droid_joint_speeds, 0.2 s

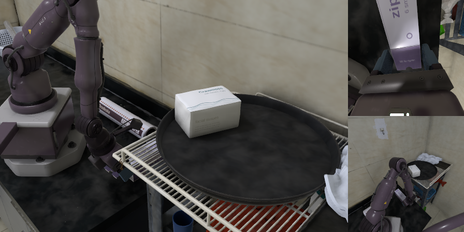R joints 26 44 -16 134 90 33 9, 250 -127 847, 27 28 -92, 71 -71 -1, 69. Camera 408 -832 1447, -1 85 -52, 100 1 0

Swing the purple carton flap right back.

[0.90, 0.56, 0.13, -0.26, -0.11, 1.27, -0.74, 0.27]
